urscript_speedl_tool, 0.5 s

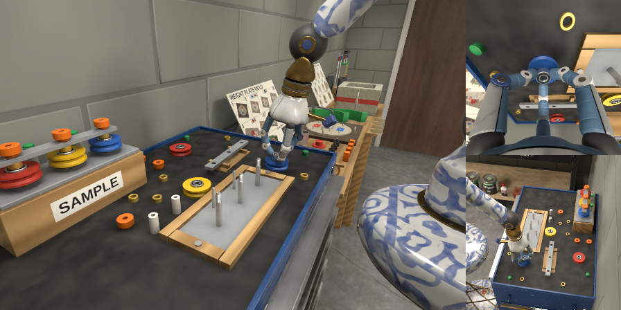R 113 260 596, -15 99 9, -86 -8 -51, 21, tips 0 -19 146, 17 10 147, -14 8 147. Base. Camera 295, 0 41 91, 100 -1 0

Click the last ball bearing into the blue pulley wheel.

speedl(in_tool([-0.001, 0.001, 0.007, 0.15, 0.27, 0.00]), a=5)
rq_move(244)
set_thumb([0.000, 0.000, 0.000])
set_index([0.000, 0.000, 0.000])
set_middle([0.000, 0.000, 0.000])
set_base([0.000, 0.000, 0.000])
